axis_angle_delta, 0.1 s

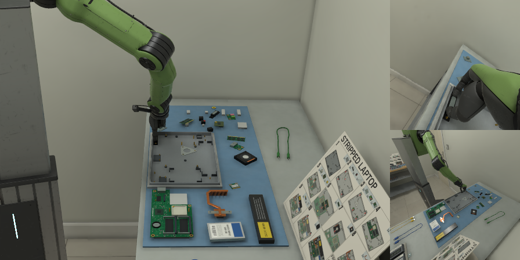R 194 -499 35, 0 3 -100, 96 -27 -1, 14, tips 15 28 124, 16 68 125, 7 45 63, -10 43 55. Base. Camera -1375 -117 978, 82 -28 -49, -30 -95 4

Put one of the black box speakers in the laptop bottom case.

position: 0.0 0.0 0.0; rotation: 0.51 0.82 0.27 0.1; gripper: 0.0; thumb: 0.0 0.3 -0.1; index: 0.0 -0.4 -0.1; middle: 0.0 -0.1 0.5; ring: 0.0 -0.2 0.5
base: 0.0 0.0 0.0
